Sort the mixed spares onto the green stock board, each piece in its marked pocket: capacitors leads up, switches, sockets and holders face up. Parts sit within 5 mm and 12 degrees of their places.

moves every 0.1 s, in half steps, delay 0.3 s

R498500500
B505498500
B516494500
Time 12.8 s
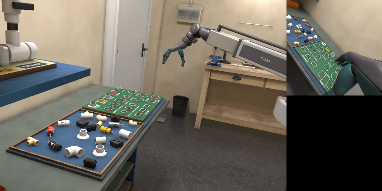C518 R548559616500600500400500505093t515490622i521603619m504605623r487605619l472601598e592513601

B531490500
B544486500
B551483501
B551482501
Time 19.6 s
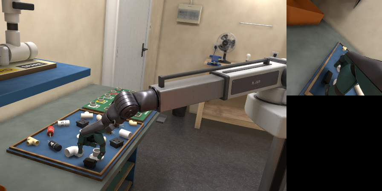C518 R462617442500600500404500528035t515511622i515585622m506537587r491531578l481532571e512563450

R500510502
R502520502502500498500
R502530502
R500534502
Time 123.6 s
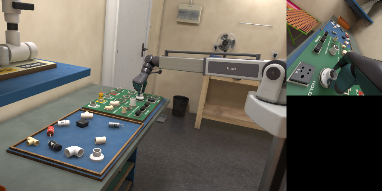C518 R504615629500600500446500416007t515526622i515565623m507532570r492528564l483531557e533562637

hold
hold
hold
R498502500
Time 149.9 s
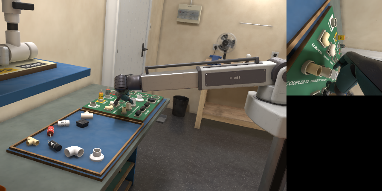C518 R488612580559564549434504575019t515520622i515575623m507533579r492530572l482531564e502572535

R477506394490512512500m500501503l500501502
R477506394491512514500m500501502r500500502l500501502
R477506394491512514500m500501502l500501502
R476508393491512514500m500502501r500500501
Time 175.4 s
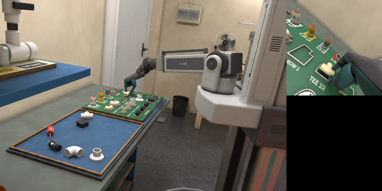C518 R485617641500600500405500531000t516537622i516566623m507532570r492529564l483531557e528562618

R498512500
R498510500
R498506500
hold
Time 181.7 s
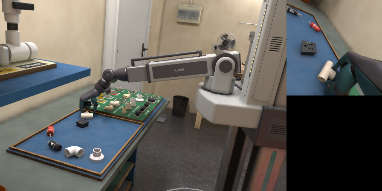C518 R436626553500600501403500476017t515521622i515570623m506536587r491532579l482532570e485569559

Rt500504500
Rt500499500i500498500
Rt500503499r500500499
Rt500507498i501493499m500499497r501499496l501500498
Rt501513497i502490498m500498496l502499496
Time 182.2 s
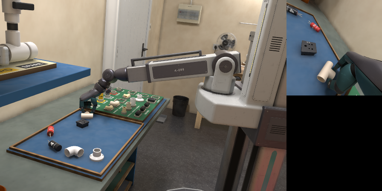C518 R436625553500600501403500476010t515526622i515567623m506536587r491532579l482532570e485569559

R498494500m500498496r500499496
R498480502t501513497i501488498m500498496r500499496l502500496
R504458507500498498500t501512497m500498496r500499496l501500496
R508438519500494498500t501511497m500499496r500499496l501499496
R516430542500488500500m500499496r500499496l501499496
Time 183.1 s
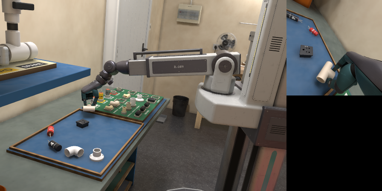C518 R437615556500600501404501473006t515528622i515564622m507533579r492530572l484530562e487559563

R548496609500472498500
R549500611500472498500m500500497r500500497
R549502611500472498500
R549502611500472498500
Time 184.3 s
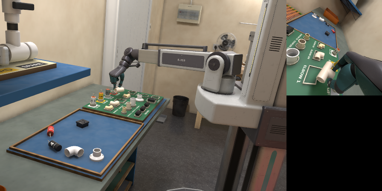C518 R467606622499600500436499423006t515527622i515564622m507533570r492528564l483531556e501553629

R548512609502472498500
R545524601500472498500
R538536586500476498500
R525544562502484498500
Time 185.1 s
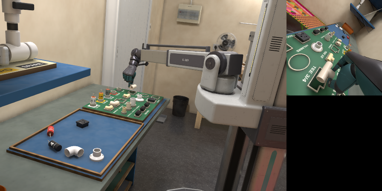C518 R486612663499600499467499405006t516527622i515564622m507533570r492528564l483531556e505559670

R498500498
hold
hold
hold
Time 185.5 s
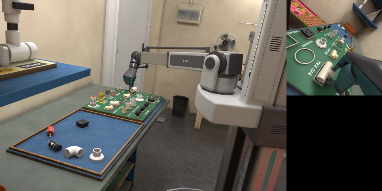C518 R486617665499600500469500405006t516527622i515564622m507533570r492528564l483531556e506563672

hold
R497498496
hold
R498500498
hold
R498500500500500498500
R496504499498496492500
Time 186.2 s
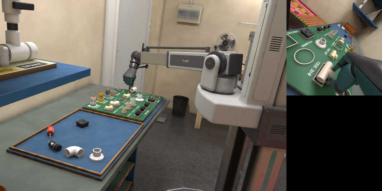C518 R486616664499600500469500405006t516527622i515564622m507533570r492528564l483531556e506563672

R493508497496492489500
R493510497496492491500
R496512499
R498512498
R500512498
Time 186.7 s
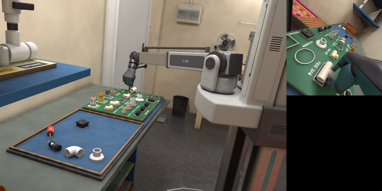C518 R486617664503600499472500404006t516527622i515564622m507533570r492528564l483531556e503564673

R500510498
R498506498
R498502498
hold
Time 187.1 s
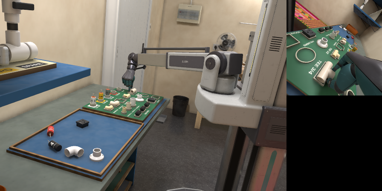C518 R486620664505600498473500404006t516527622i515564622m507533570r492528564l483531556e501566673

hold
Rt501508498i501495499r500500499
R498500498500498500500t500501500i500499500r500500499l500500501
Rt500499500i500499500r499500500l500500499
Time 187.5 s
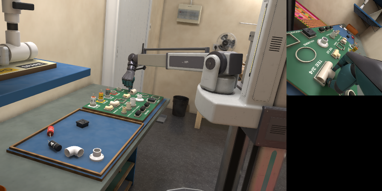C518 R486621664505600498473500404006t516527622i515564622m507533570r492528564l483531556e501567673

Rt500499500i500499500r499500500l501500500
Rt500499500i500501500r500500499l501500500
Rt500499500r501500500l500500501
Rt500495499i500505500
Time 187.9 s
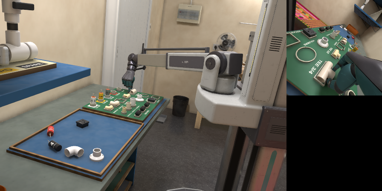C518 R486621664505600498474500403008t516527622i515566623m507533570r492528564l483531556e501567673

R498498500t500492499i500509500m500500506r500500504l500500505
R498486498t500491500i500511500m500501505r499502509l500501511
R498470492500502500500t500492500i500510500m500502511
R494458471t500496500m500501505r499501504l499500504
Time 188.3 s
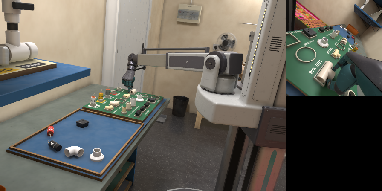C518 R486621664505600498474500403011t515524622i515567623m507533570r493528565l483531556e501567673

R489452445502498502500m500501503r499501503l500500502
R481460414503494504500m499502507r500501503l500501502
R478474392501492506500r500501503
R476488380499492506500m500501505r500501502l500501502
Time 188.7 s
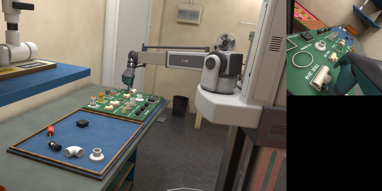C518 R485614660505600498474500404027t515515622i515580623m507534580r492530574l482531565e501562671

R474494381499494506500m500501502l500501504
R474498381502494508500r500500501
R474500381502492508500
R474500381499492506500
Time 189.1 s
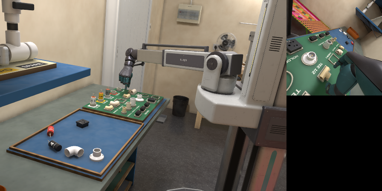C518 R481609638501600500479500402028t515515622i515580623m506535586r491531577l482532568e499556651

R474502381499494506500
R476502380500494508500
R476500380500492508500
R474500381499492506500
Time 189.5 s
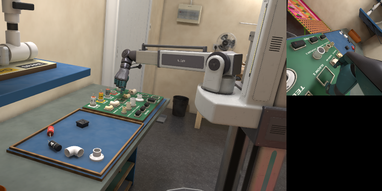C518 R475609613496600501484501401029t515515622i515580623m506536587r491531579l482532570e497556627

R474502381499492506500
R474502381498492509500
R474500383498494509500
R474500381500494508500
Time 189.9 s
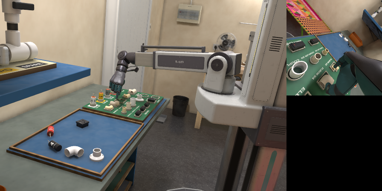C518 R471609589491600502489501401029t515515622i515580623m506536587r491531579l482532570e495555605

R474500381499492506500
R474500381497492507500
R474500383498492509500
R474500383498492509500
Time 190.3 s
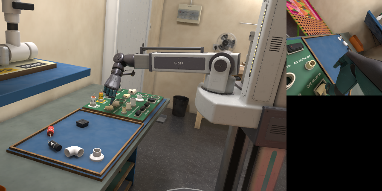C518 R466609564486599502494501400029t515515622i515580623m506536587r491531579l482532570e493555584

R474500381498494509500
R472502381498494509500
R474502383500492508500
R474500383499492506500
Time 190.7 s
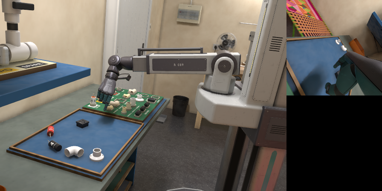C518 R461609539481598500500501400029t515515622i515580623m506536587r491531579l482532570e491555564

R474500383497492507500
R473500383498492509500
R473500383498492509500
R472500381497494507500
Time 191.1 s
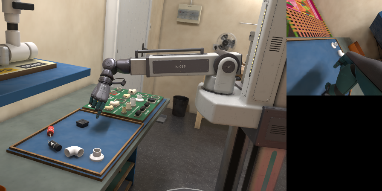C518 R456609514477597500505501400029t515515622i515580623m506536587r491531579l482532570e487555543

R474502383495494507500
R474504383496492509500
R473508385498492509500
R475516395497494507500
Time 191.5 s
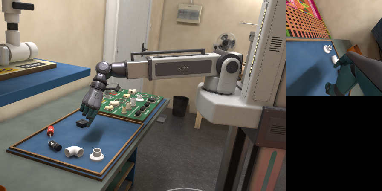C518 R450609489472596498510501401029t515515622i515580623m506536587r491531579l482532570e483556524

R478524413497494507500
R486532442
R491532467
R494520489
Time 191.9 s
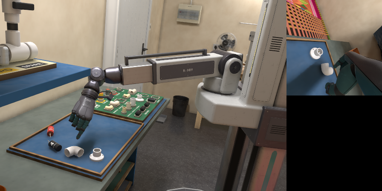C518 R446611468468595496515501401029t515515622i515580623m506536587r491531579l482532570e478558504

R497508496
hold
R498500502
hold
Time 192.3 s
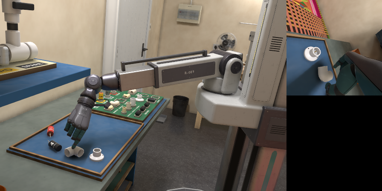C518 R444617459466594495517500401029t515515622i515580623m506536587r491531579l482532570e476563497

hold
R498500502
R499500504
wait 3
R498508502
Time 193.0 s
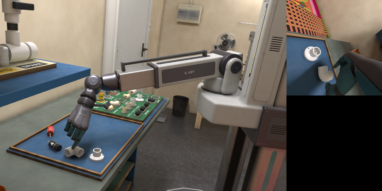C518 R444617460466594494517500401029t515515622i515580623m506536587r491531579l482532570e476564498

R498520502
R498530502498500500500
R500532502
R500528502
R500520502
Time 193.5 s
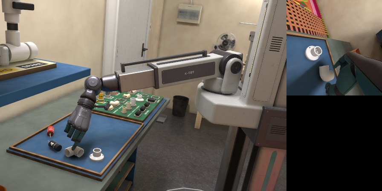C518 R444618460466594494517500401029t515515622i515580623m506536587r491531579l482532570e476565498

hold
R498502502
hold
hold
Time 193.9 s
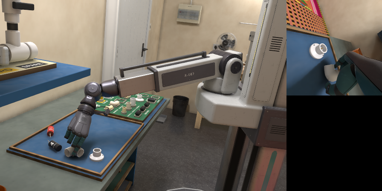C518 R444624460466594494517500401029t515515622i515580623m506536587r491531579l482532570e476570498

Ri500497500
Rt500504500i500494500
hold
Ri500494500
hold
Ri499496500
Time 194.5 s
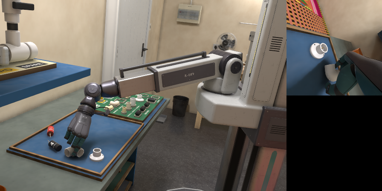C518 R444625460466594494517500401028t515515622i516579623m506536587r491531579l482532570e476571498

Rt499502500i499497500
Ri500496500
Rt500504500i500495500
Rt500504500i500499500
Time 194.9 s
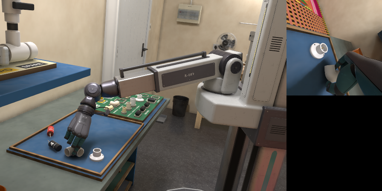C518 R444625460466594494517500401021t515518622i515572623m506536587r491531579l482532570e476571498

Rt500503500i500496500
Rt501507499i501491499m500499497r500499497l500500498
Rt501512498i502487498m500498496r500499496l501499496
Rt501513497i502488498m500498496r500499496
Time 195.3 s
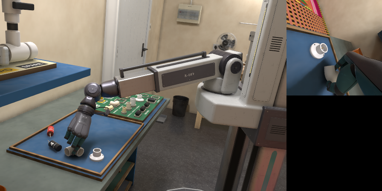C518 R444625460466594494517500401018t515520622i515569623m506536587r491531579l482532570e476571498

R498498502t501515496i502486497m501498496r500499496l502499496
R498486502m501498496r500499496l501499496
R499470506500502500500m500499496r500499496
R498450521500512500500m500499496r500499496l501499496
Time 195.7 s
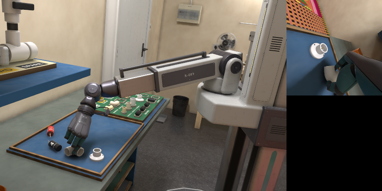C518 R444625460466594494517500401015t515521622i515567623m506534583r492531576l483532567e476571498

R497438537500522500500m500499496r500499496l501500496
R495442566500538500500m500499496r500499496
R492454591500552500500m500499496r500499496l500500498
R491472606500560500500m500499496r500499496l500500498
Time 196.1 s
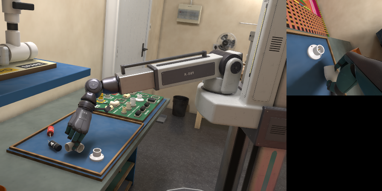C518 R444619461466594495513500401013t515521622i515567623m507533579r492529571l483530562e477566499

R491486610500562500500
R492496612500562500500m500500497r500500497l500501499
R490500612502564502500
R488502615502564502500
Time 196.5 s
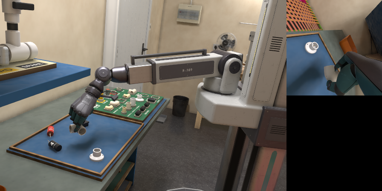C518 R443610476466594504485499401013t515522622i515567623m507532574r492528568l484530558e486557510

R488500615502562500500
R489500616502562500500m500501499r500501498
R487500619502564500500
R489502620502562500500
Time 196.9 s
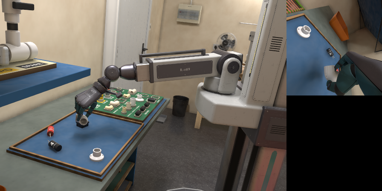C518 R441609502472594520439499421013t515522622i515567623m507532571r492528565l483531556e493557521

R493500620502560500500
R502500620504560499500
R507500619504560499500
R516502619502560500500
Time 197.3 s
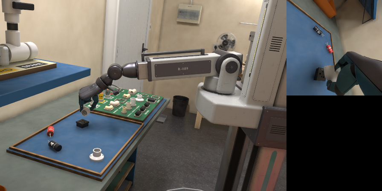C518 R440609526484594529411499454013t515522622i515567623m507533570r492529564l483531556e495556530

R524502618502558500500
R533502616504556499500
R539500613504556499500
R546500609502556500500
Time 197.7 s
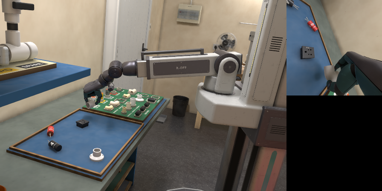C518 R442609551498594533400500495013t515522622i515567623m507533570r492529564l483531556e495556539

R552500608502554500500
R556502607502554498500
R558504605502556498500
R560506604504558497500
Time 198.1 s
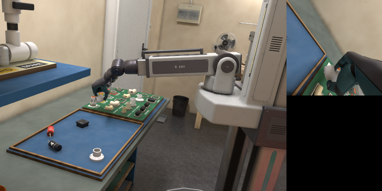C518 R450609574511594531406500534013t515522622i515567623m507533570r492529564l483531556e496556549

R559508602504556497500
R553514593502552498500
R546522578502546498500
R533530553502532498500
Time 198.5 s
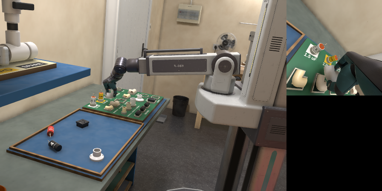C518 R463609596523594525427500568013t515522622i515567623m507533570r492529564l483531556e498556561

R518530531502518498500
R507520513
R501508504
hold
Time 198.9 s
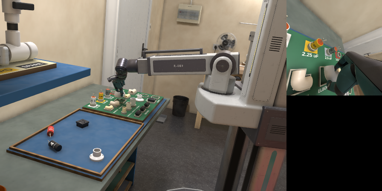C518 R473613611529594516452500588013t515522622i515567623m507533570r492529564l483531556e498560572

hold
hold
hold
R500502500500502500500
